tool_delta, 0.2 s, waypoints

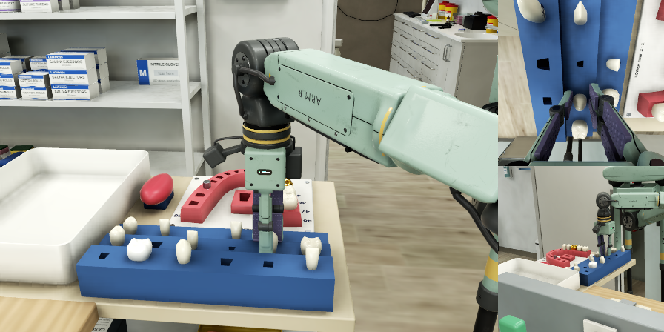R 21 348 571, 0 100 0, 10 0 99, 27. Base. Camera 402, -1 38 92, 100 1 0

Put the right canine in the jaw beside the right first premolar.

R500500500500500500487 B500500500
